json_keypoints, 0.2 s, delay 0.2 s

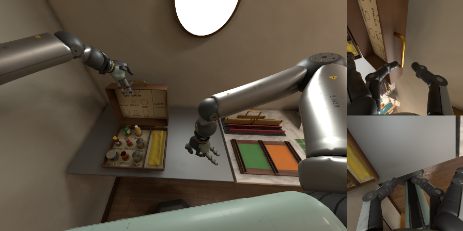R 368 -160 192, 0 0 -100, -45 -89 0, 29, tips 0 -24 145, 23 103 129, 0 22 147, -23 100 132. L 765 149 417, 59 -36 -72, 74 -13 66, 28, tips 0 24 145, 23 -102 129, 0 -22 146, -23 -103 129. Base. Head -8 48. Camera 134 -11 766, 66 -9 -75, -14 -99 0
{"right": {"points": [367.7, -160.4, 312.4, 378.8, -138.7, 192.4, 356.7, -182.0, 192.4], "thumb": [0.0, -24.0, 144.8], "index": [23.0, 102.7, 129.2], "middle": [0.0, 22.3, 146.7], "ring": [-23.0, 100.0, 131.5]}, "left": {"points": [694.6, 192.5, 504.4, 782.9, 146.0, 433.5, 747.3, 152.3, 401.5], "thumb": [0.0, 23.6, 144.9], "index": [23.0, -102.4, 128.8], "middle": [0.0, -22.4, 146.3], "ring": [-23.0, -102.5, 129.3]}, "base": [0.0, 0.0, 0.000], "head": [-0.136, 0.838]}

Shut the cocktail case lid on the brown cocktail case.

{"right": {"points": [367.8, -160.2, 312.4, 378.8, -138.6, 192.4, 356.9, -181.7, 192.4], "thumb": [0.0, -24.1, 145.1], "index": [23.0, 102.0, 129.1], "middle": [0.0, 23.0, 145.9], "ring": [-23.0, 103.2, 128.4]}, "left": {"points": [708.7, 185.5, 481.8, 793.5, 139.7, 407.7, 764.9, 144.7, 382.0], "thumb": [0.0, 18.6, 144.9], "index": [23.0, -102.0, 129.2], "middle": [0.0, -18.4, 146.3], "ring": [-23.0, -101.9, 129.7]}, "base": [0.1, -0.1, 0.000]}
